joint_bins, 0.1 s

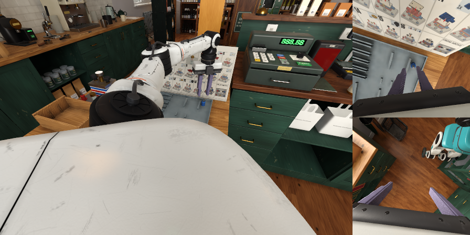R joints 169 54 -141 83 126 -115 17, 361 -421 419, 0 0 -100, 0 100 0, 128. L joints 69 78 -62 49 82 -93 -124, 377 709 87, 0 0 -100, 100 -6 0, 36. Torso joints 389. Base. Head 77 41. Camera 89 82 506, 16 73 -66, 98 -22 0

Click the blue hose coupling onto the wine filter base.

128 128 128 128 128 128 128 255 128 127 128 127 128 128 128 72 128 128 128 128 128 128
